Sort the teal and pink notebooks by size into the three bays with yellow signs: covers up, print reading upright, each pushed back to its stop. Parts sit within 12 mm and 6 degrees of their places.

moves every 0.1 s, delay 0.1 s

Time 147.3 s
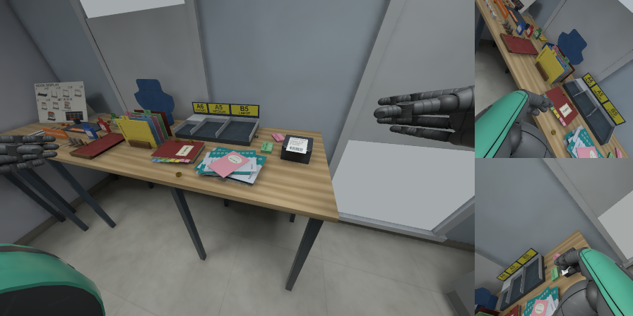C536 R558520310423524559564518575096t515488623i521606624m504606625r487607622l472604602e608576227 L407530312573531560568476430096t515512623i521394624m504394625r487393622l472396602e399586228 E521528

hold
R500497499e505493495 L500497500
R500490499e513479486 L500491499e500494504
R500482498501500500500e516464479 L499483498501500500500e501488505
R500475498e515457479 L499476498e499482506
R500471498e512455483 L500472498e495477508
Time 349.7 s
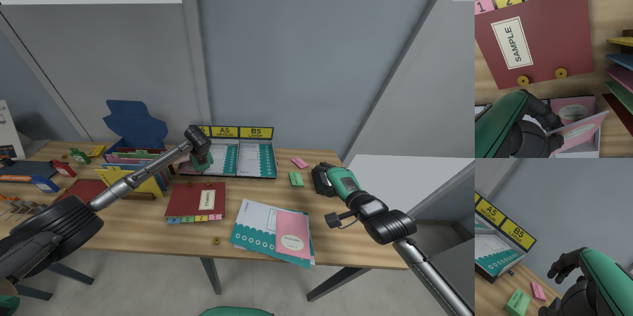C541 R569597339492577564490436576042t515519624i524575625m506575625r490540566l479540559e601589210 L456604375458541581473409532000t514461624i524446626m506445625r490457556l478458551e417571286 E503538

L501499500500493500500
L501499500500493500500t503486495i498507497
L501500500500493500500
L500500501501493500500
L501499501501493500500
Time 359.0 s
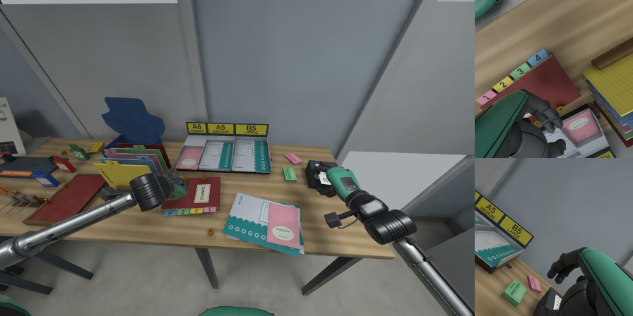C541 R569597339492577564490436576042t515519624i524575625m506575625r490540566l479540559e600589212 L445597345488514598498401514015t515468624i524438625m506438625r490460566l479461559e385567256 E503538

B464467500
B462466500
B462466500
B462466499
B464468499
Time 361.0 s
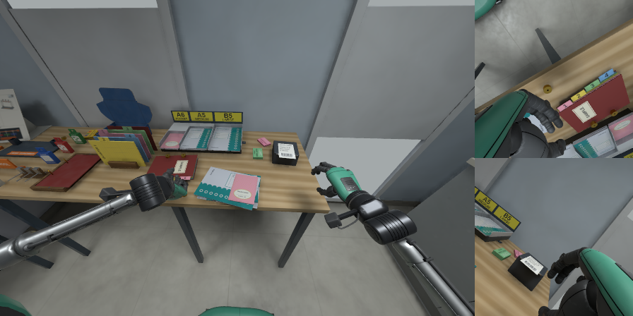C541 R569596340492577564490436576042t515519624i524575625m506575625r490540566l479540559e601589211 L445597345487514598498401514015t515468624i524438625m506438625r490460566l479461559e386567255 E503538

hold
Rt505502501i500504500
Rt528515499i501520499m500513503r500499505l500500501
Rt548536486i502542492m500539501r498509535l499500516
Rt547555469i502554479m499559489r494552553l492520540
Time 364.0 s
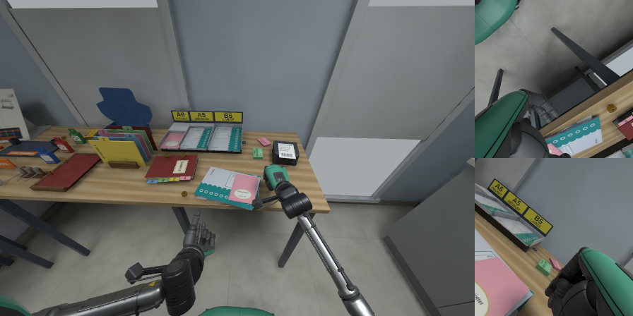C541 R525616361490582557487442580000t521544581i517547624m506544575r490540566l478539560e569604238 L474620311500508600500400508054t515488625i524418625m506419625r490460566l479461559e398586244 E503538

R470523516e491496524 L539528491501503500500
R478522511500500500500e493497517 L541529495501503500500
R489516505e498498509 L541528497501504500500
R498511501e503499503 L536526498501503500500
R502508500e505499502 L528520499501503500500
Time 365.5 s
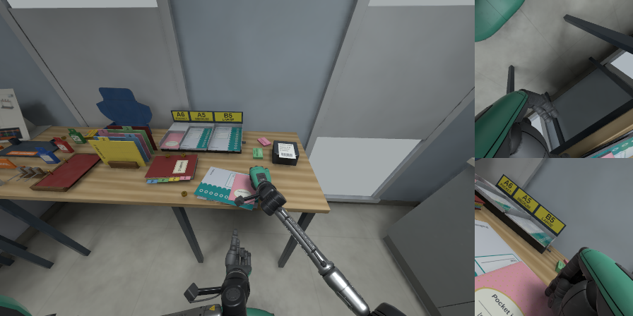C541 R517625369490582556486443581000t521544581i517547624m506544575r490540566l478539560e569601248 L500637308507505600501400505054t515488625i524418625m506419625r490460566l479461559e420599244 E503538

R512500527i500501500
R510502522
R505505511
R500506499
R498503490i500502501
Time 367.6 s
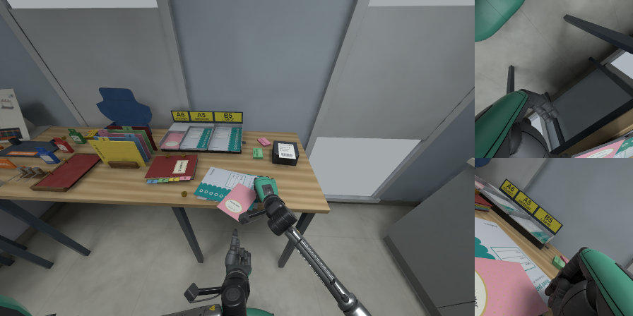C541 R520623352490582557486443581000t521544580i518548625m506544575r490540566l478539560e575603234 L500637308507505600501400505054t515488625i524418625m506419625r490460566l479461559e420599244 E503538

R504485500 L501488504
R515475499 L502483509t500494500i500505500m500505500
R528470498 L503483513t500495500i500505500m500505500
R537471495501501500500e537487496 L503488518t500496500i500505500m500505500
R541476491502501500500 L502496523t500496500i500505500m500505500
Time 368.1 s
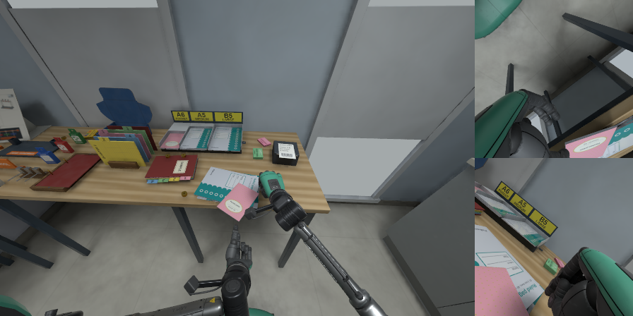C541 R526614352490582557486443581000t521544580i518548625m506544575r490540566l478539560e582601235 L500632311507505600501400505041t515481625i524425625m506425625r490460566l479461559e420599246 E503538

R543481488502501500500 L502500523t500496500i500505500m500505500
R544483486503501501500 L501501522t500495500i500505500m500505500
R545484485503501501500 L501501520t500495500i500505500m500505500
R546484485503501500500 L501501518t500495500i500505500m500505500
R546484486503501500500 L501500512t500495500i500505500m500505500
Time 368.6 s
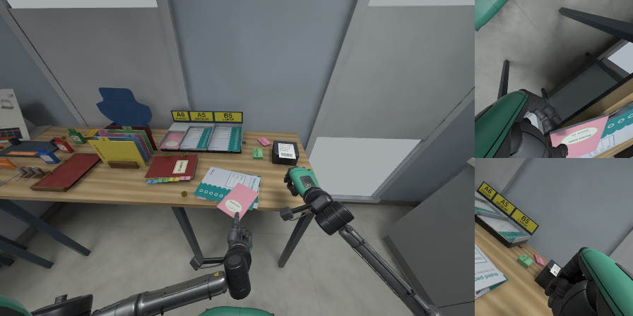C541 R550603345491579561488439578000t521544580i518548625m506544575r490540566l478539560e603589223 L501631323507505600501400505025t515474625i524434625m506434625r490460566l479461559e423598253 E503538

R543485486502502500500 Lt500495500i500505500m500505500
R534488489502501500500 Lt500495500i500505500m500505500
R523491492 Lt500495500i500506500m500505500
R512496496501501500500 Lt500495500i500506500m500505500
Lt500494500i500506500m500506500
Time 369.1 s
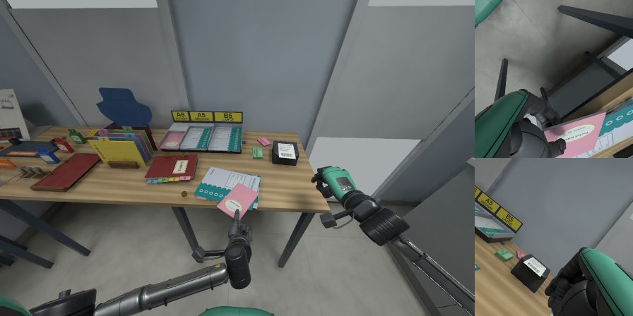C541 R567597340491577564489436576000t521544580i518548625m506544575r490540566l478539560e612579214 L501631326507505600501400505011t515467625i524441626m506441626r490460566l479461559e423598253 E503538

Lt500494500i500506500m500506500
Lt500494500i500505500m500505500
Lt500495498i499503498m500502498
R500499500 Lt501490496i498505498m500504497r500500498l500500498
Lt502485494i498506497m500506496r500500497
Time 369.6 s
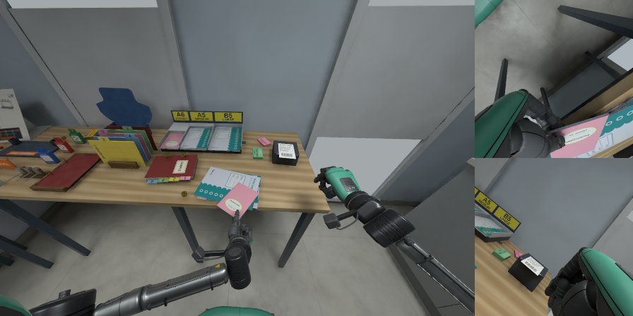C541 R568597339492576564490435576000t521544580i518548625m506544575r490540566l478539560e612579213 L501631325507505600501400505001t515463626i524447626m506446626r490460566l479461559e423598253 E503538

Lt502485494i498507497r500500497l501500497
R500500500 L500499500t501485494i498508496m499508496r500500497
L500496499501500500500t501485495r500500497l501499498
L500492499503500499500r500500497l500500498
L500486498505500499500
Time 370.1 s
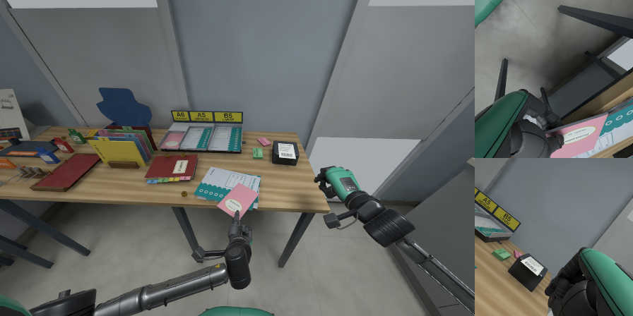C541 R568596339492576564490435576000t521544580i518548625m506544575r490540566l478539560e612579213 L501630325507504600501400504000t515461624i523447625m506446625r490460562l479460556e423598253 E503538

L499481498506499499500i499508498r500499497l500500498
L495479500506498500500
L490479503506496500500t502484494r500499497l500499498
L483480508505493500500
L477481512503491500500
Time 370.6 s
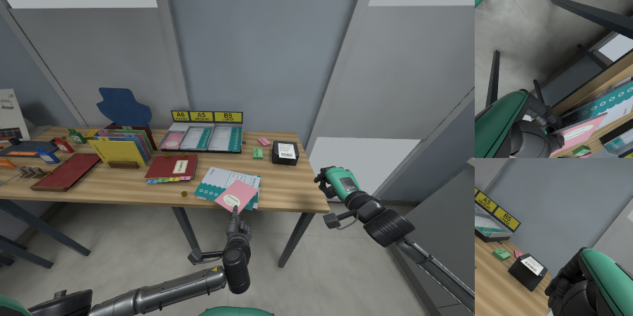C541 R568597339492576564490435576000t521544580i518548625m506544575r490540566l478539560e612579213 L499621325504495600500400495000t515462625i524448626m506447625r490459558l478460553e421598253 E503538

L470481516502488500500m499507497r500499499l500499499
L466481518501486500500
L464482519500485500500
L464483519500486500500m500507497r499498499
L464482519500486500500
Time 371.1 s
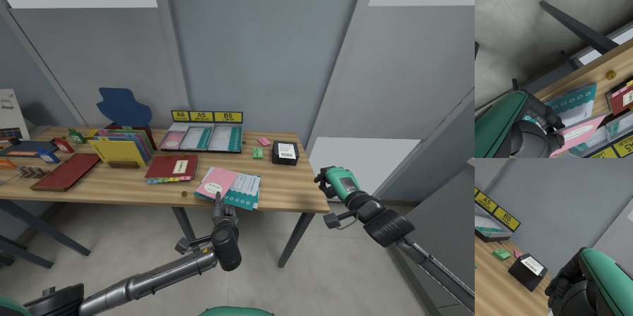C541 R568597339492576564490435576000t521544580i518548625m506544575r490540566l478539560e612579213 L481610334481492598502400493000t515462625i524448626m506447625r490458556l478458551e418595255 E503538

L464482520500485500500
L464482520500485500500
L465483519501486500500
L472486515501489500500
L480489511500492500500
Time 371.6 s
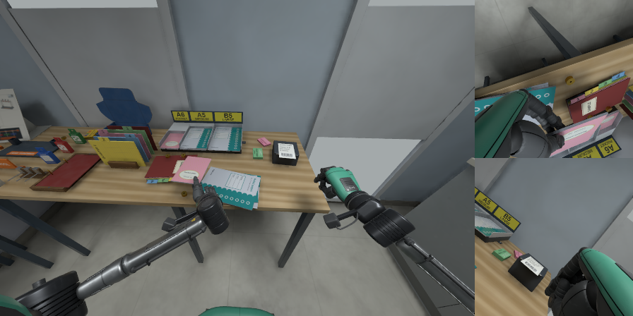C541 R568597339492576564490435576000t521544580i518548625m506544575r490540566l478539560e612579213 L461602344457492590503400493000t515462625i525448626m506447625r490457556l478458551e416593259 E503538

L489495506
L496498502500498500500
hold
hold
hold
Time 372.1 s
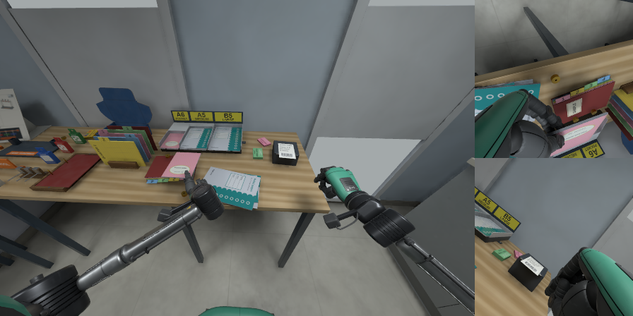C541 R568597339492576564490435576000t521544580i518548625m506544575r490540566l478539560e612579213 L457600346452493587503400493000t515462625i525448626m506447625r490457556l478458551e416593260 E503538

B504503500
B511510500
B520517500
B527524501
B534529501
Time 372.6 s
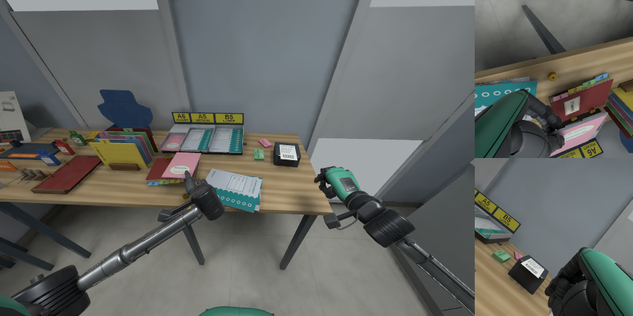C540 R568596340491576564490435575000t521544580i518548625m506544575r490540566l478539560e610579215 L457599347452492587504400493000t515462625i525448626m506447625r490457556l478458551e415593262 E503538

B538533501
B542536500
B543537500
L500500500t503484494i497508497 B543537500
B541536501
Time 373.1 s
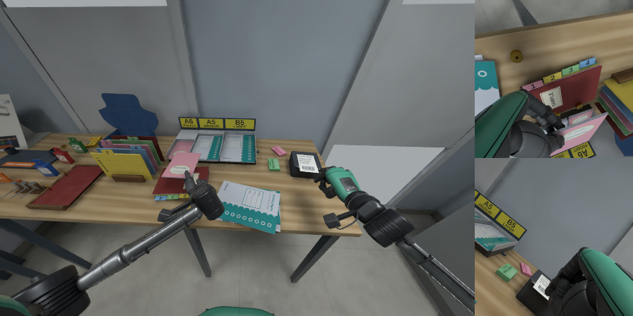C541 R568596339492576564490435576000t521544580i518548625m506544575r490540566l478539560e610579216 L457600346452492587503400493000t515462625i524448626m506447625r490457556l478458551e414593263 E503538

B538534501
B533529501
B527523500
B520517500
B512510500
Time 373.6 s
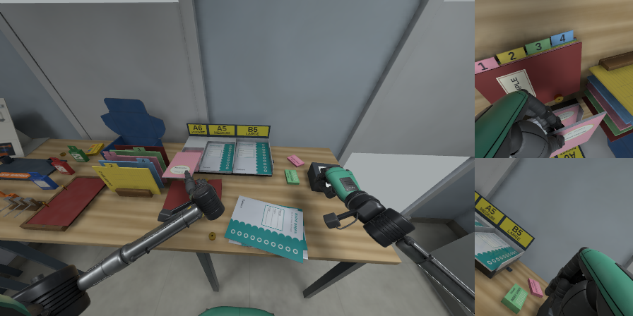C541 R568597339492577564490436576000t521544580i518548625m506544575r490540566l478539560e613579213 L458600346452493587503400494000t515462625i523447626m506447625r490457556l478458551e417593259 E503538

hold
hold
hold
hold
hold
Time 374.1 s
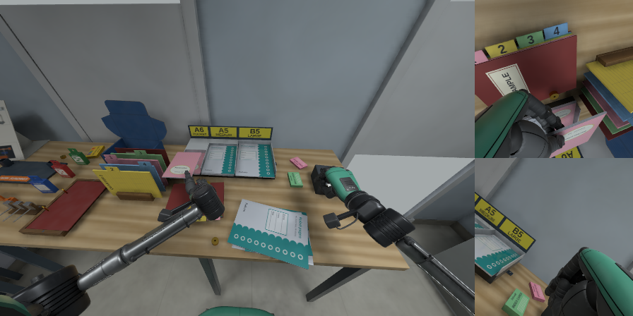C541 R568596339492576564490435576000t521544580i518548625m506544575r490540566l478539560e611579214 L457599346452492587504400493000t515462625i523447626m506447625r490457556l478458551e416593261 E503538

hold
hold
hold
L500499505498500499500
L499498514496501497500
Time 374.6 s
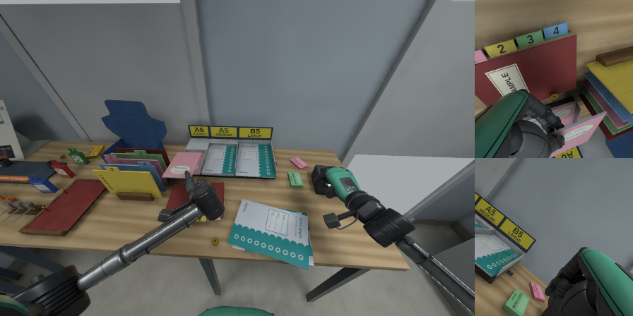C541 R568597339492576564490436576000t521544580i518548625m506544575r490540566l478539560e612579213 L457600346452492587503400493000t515462625i523447626m506447625r490457556l478458551e416593260 E503538

L497497527492501495500
L497497537489502493500
L496496543487502492500
L496497544486502492500
L497499539487502492500
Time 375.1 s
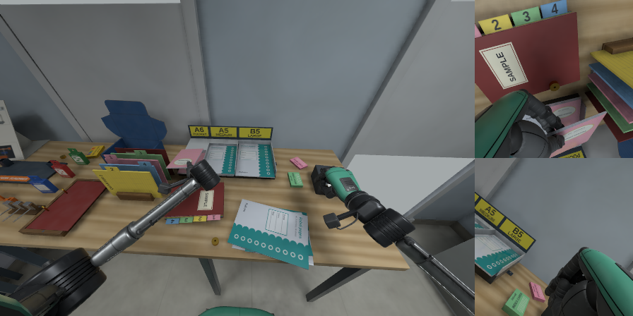C541 R568596339492576564490436576000t521544580i518548625m506544575r490540566l478539560e612579213 L456599361454510588494401508000t515462625i523447626m506447625r490457556l478458551e421590269 E503538

L498503533488501492500
L499508523489500493500
L500511514491498495500t502484494m499505498
L500509506495496497500
L501503502498494499500
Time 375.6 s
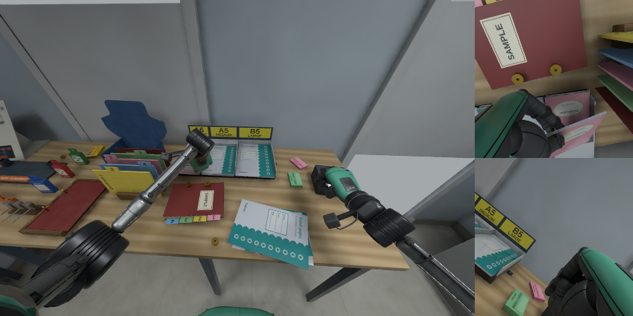C541 R568597339492576564490436576000t521544580i518548625m506544575r490540566l478539560e612579213 L455603376456534583482406529000t515462625i523447626m506447625r490457556l478458551e429584280 E503538

L501500500500492500500
L502499500500492500500
L501499501500492500500
L501500501500492500500
L501500501501492500500
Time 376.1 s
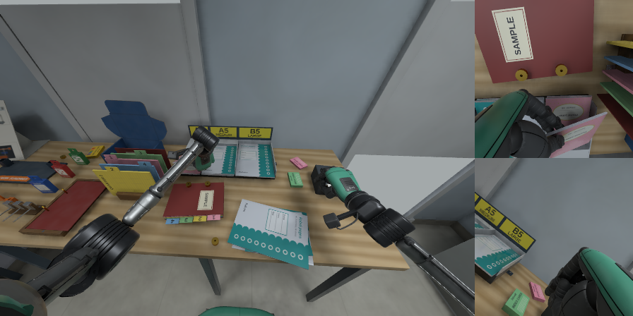C541 R568597339492576564490435576000t521544580i518548625m506544575r490540566l478539560e612579213 L455604376446536576477407528000t515462625i523447626m506447626r490457556l478458551e433583283 E503538

L501499500501492500500
L501499500500493500500
L501500500499493500500
L501503501497497502500e501492507
L500506501494502504500
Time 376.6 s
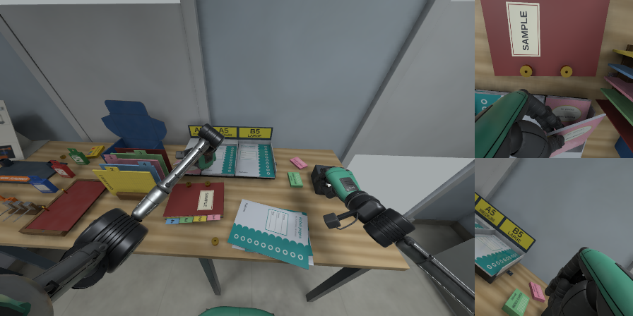C541 R568596339492576564490435576000t521544580i518548625m506544575r490540566l478539560e612579213 L455604376437536568473407525000t515461625i523447626m506447626r490457556l478458551e438581285 E503538

L498508500493505505500
L499508499492506504500
L500507499492505505500
L500507500492505505500
L500507501493505505500
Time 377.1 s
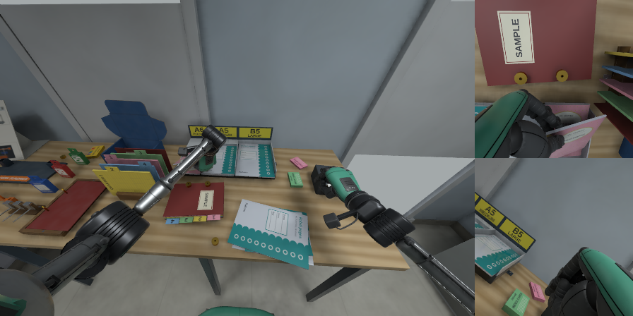C541 R568596339492576564490435576000t521544580i518548625m506544575r490540566l478539560e612579213 L455608376438539568483409537000t515461625i523447626m506447626r490457556l478458551e438579288 E503538

L499507501493506504500
L499505501493507501500
L498502503493508497500
L497501504493509495500
L498501504493509495500m500507496
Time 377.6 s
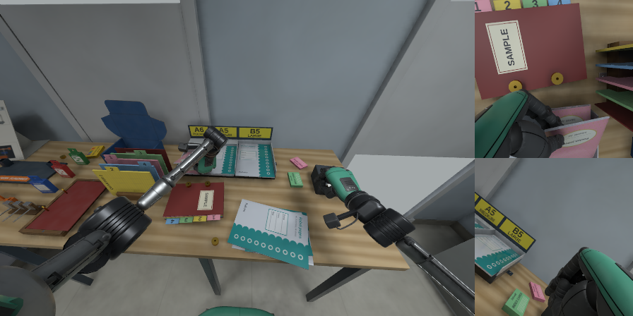C541 R568596339492576564490435576000t521544580i518548625m506544575r490540566l478539560e612579213 L455611377445546570491414550000t515461624i523447626m506446626r490457556l478458551e439577289 E503538

L499501504493509496500
L499500504493509496500
L499500503494507496500
L499500502496505497500t501486495i498509496
hold
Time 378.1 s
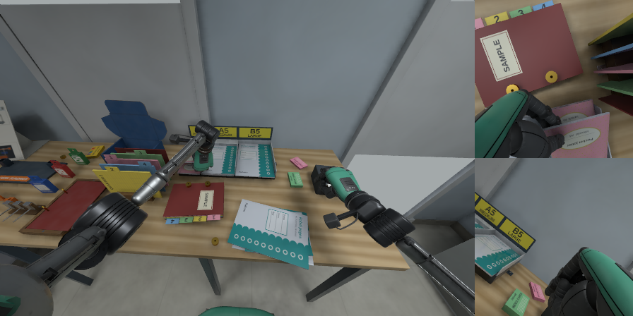C541 R568596339492576564490435576000t521544580i518548625m506544575r490540566l478539560e612579213 L455612379460558571493421561000t516461624i524446626m506446626r490457556l478458551e437575290 E503538

hold
L500500500
hold
Lt500489496i499507497m500505497
L500500500501499498500t500496499i500503499m500502499
L500500500502497496500t500501500i500499500m500499500
L500500500503494494500t500502500i499499500
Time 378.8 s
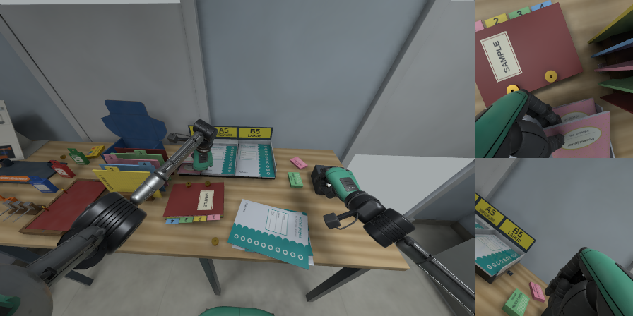C541 R568596339492576564490435576000t521544580i518548625m506544575r490540566l478539560e612579213 L455612379462560571492422562001t516461624i525445626m507445626r490457556l478458551e436575290 E503538

L500500500504492492500t500502500i499498500m500499500
L502500499505492490500t500502500i499498500m500498500
L504499498505493491500t500505500i500494500m500494500r500501501l500501501
L510499495502496494500m500494499r500501502l500500503
L517499493499498497500m500497499r500502506l501502505
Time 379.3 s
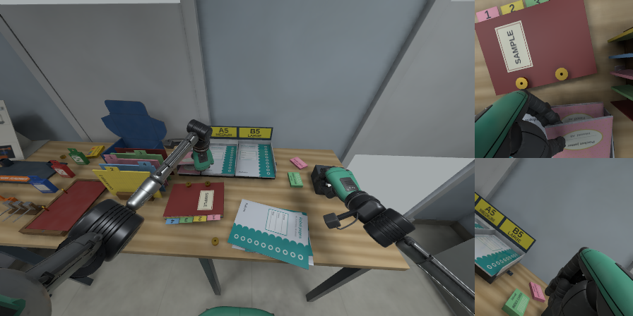C541 R568596339492576564490435576000t521544580i518548625m506544575r490540566l478539560e612579213 L457612378462560570472420554013t516467624i524439626m507439626r490458557l478459552e435578288 E503538

L522499492498499498500t499501500i500499499r500501504l501501503e507498502
L522499493498500498500r501503504l501502504e504496504
L518499494r500502504e503497503
L512500495498500499500r500501503l501501503
L506499497r500500502
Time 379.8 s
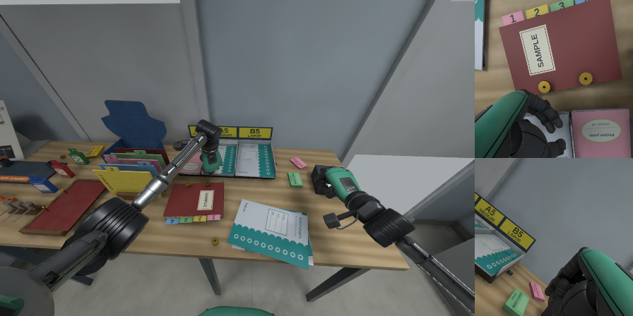C541 R568597339492576564490436576000t521544580i518548625m506544575r490540566l478539560e612579213 L466612375463563568470423556014t515468624i524439625m507438626r490461564l479461558e437577289 E503538

hold
L500500500r500499501
Lr500499501
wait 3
L499499500
hold
hold
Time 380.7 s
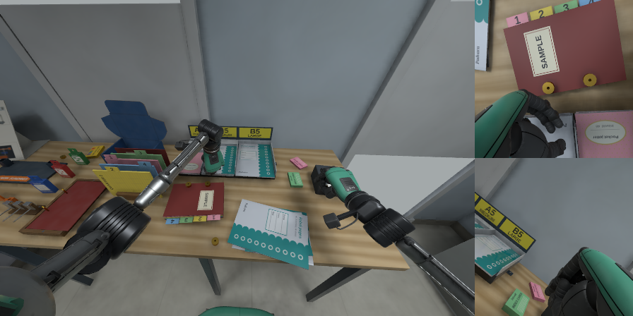C541 R568597339492576564490435576000t521544580i518548625m506544575r490540566l478539560e612579213 L467612375464564568469423556014t515468625i524438625m507438626r490460566l479461559e438577289 E503538

L500500500
hold
L500496497
L499488493
L498478486501501501500
L496470478503502501500
L490472474506503502500
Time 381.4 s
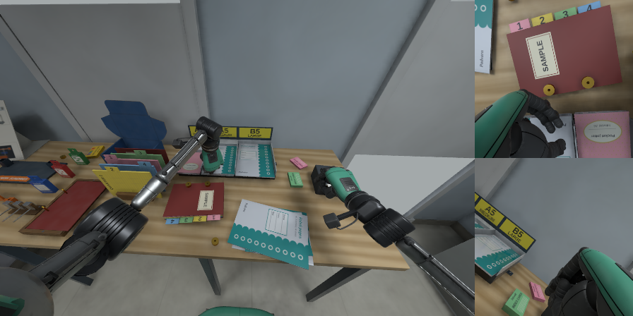C541 R568597339492576564490436576000t521544580i518548625m506544575r490540566l478539560e612579213 L467607372464564568470423556014t515468625i524438625m507438626r490460566l479461559e436577288 E503538

L483482474510506503500
L478493475513509505500
L476498475515510505500
L475499476515510505500
L475499476515510505500
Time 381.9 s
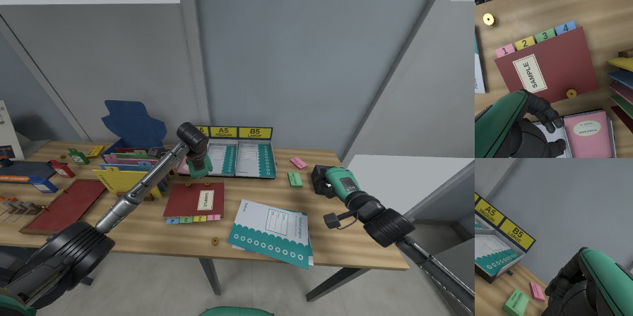C541 R568597339492576564490435576000t521544580i518548625m506544575r490540566l478539560e612579213 L459599360470547583481412543014t515468625i524438625m507438626r490460566l479461559e419583276 E503538

L476499476516511506500
L476499476516511506500
L478499479514509505500e461486458
L483499484511507503500
L490499491507505502500
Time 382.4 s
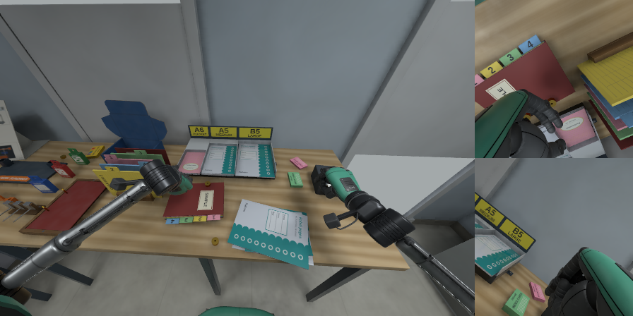C541 R568597339492576564490435576000t521544580i518548625m506544575r490540566l478539560e612579213 L447597348484520597496402520014t515468625i524438625m507438626r490460566l479461559e396580255 E503538

L496500496
hold
hold
hold
B497499500
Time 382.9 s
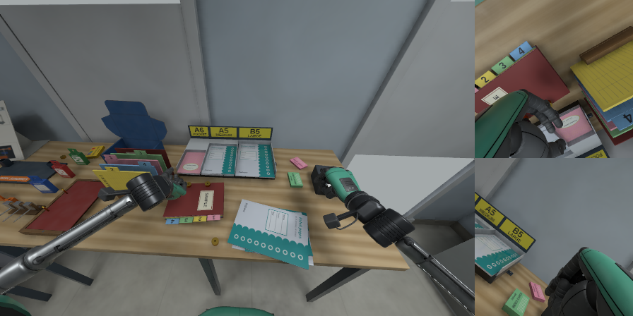C541 R568597339492576564490436576000t521544580i518548625m506544575r490540566l478539560e612579213 L444597345488514598498401514014t515468624i524438625m507438626r490460566l479461559e391577249 E503538

B489496500
B478491500
B466486500
B456483500
B450480500
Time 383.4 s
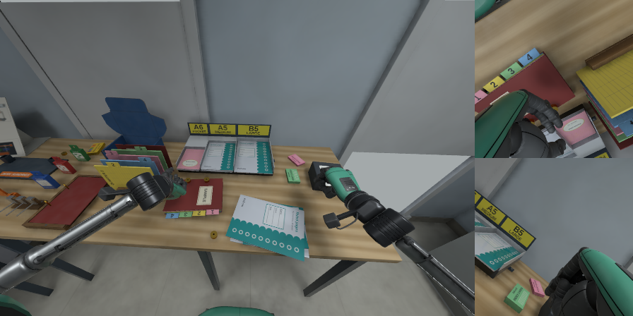C541 R568597339492577564490436576000t521544580i518548625m506544575r490540566l478539560e612579212 L444598345487515598498401514014t515468624i524438625m507438626r490460566l479461559e392577248 E503538

B447479500
B447479500
B450481500
B456483501
B464486501
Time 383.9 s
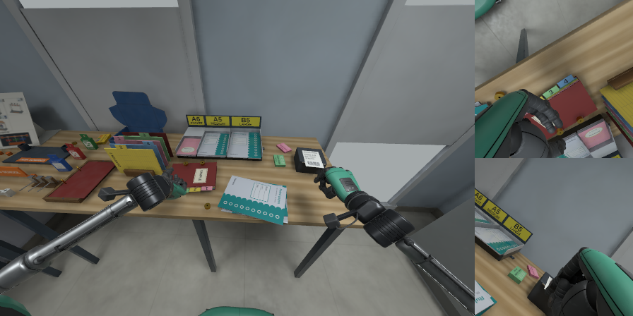C541 R568597339492576564490435576000t521544580i518548625m506544575r490540566l478539560e611579214 L444597346487514598498401514014t515468624i524438625m507438626r490460566l479461559e391577250 E503538

B474489500
B486494499
hold
hold
hold
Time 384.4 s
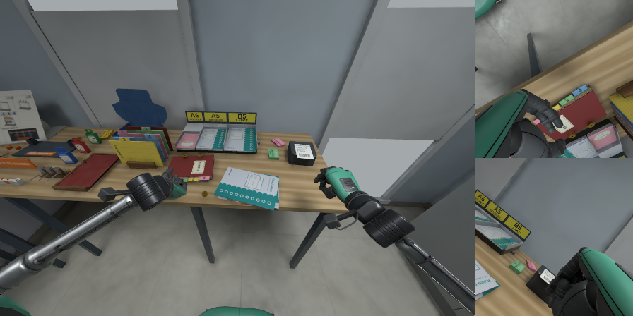C540 R568597340492576564490435576000t521544580i518548625m506544575r490540566l478539560e611579214 L444597346487514598498401514014t515468624i524438625m507438626r490460566l479461559e391577250 E503538

hold
hold
hold
hold
hold
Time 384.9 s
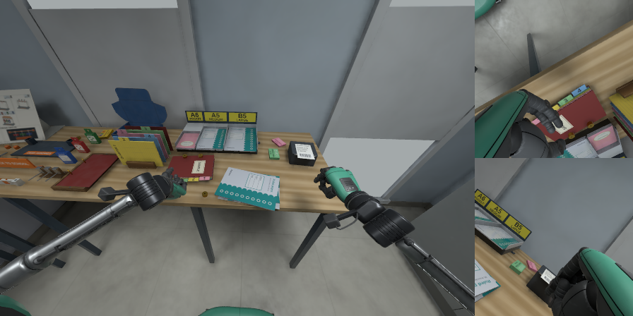C541 R568597339492576564490435576000t521544580i518548625m506544575r490540566l478539560e611579214 L444597346487514598498401514014t515468625i524438625m507438626r490460566l479461559e391577250 E503538

hold
hold
R492502501500498500500 L503504493500503500500t500503500i500497500m500497500
R482506504499496500500 L507509486501507500500t500509500i500491500m500491500
R468511509499493499500 L512517477501512500500t500514500i500486500m500486500
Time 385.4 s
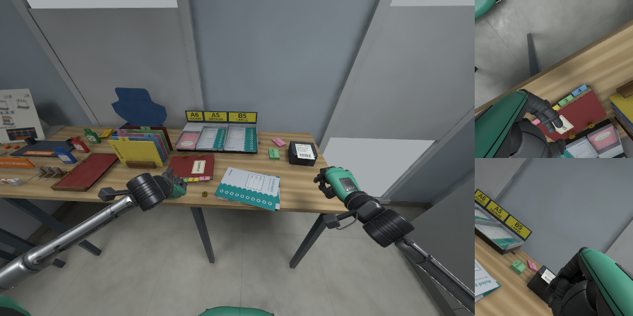C541 R567597340491576564489436576000t521544580i518548625m506544575r490540566l478539560e611580214 L444598345489514598498401514016t515468625i524438625m507438625r490460566l479461559e390577249 E503538

R457514512498490499500 L516523470502516499500t500517500i500484500m500484500
R450516513498489500500 L519526465502518499500t500515500i500486500m500486500
R449516512498489500500 L520527464502519499500
R449517512498488500500 L520528465502519499500
R450517513498488499500 L520528468502519500500
